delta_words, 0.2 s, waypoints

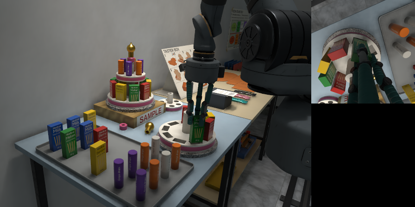R 146 321 736, -1 100 0, -25 -1 -97, 26. Base. Camera 447, 1 34 94, 100 -4 0

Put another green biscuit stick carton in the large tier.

R down 10 tipaway 0 close 4 B500499500
